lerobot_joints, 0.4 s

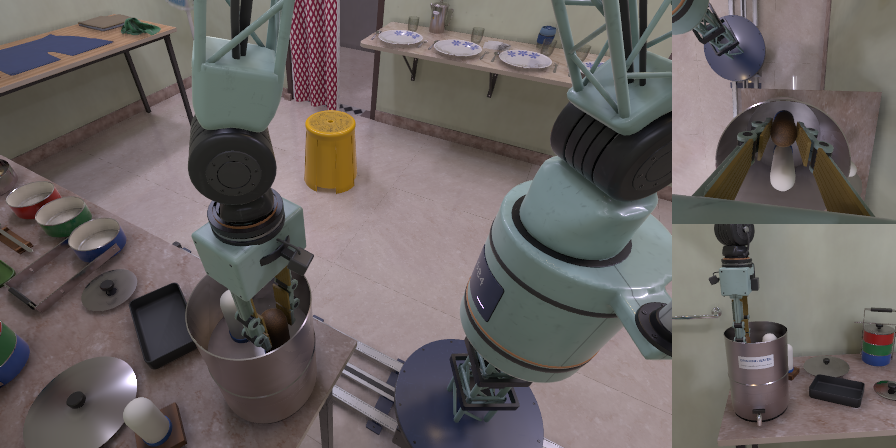R joints -15 33 133 1 15 51, 559 145 250, -1 0 -100, 60 80 0, 46. Torso joints 267. Camera 457 473 799, -1 -72 -69, -100 1 0
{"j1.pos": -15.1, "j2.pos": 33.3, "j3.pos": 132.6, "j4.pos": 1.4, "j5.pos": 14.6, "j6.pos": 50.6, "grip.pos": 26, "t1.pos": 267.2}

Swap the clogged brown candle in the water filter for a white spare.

{"j1.pos": -15.1, "j2.pos": 33.3, "j3.pos": 132.5, "j4.pos": 0.6, "j5.pos": 14.4, "j6.pos": 12.4, "grip.pos": 21, "t1.pos": 267.2}
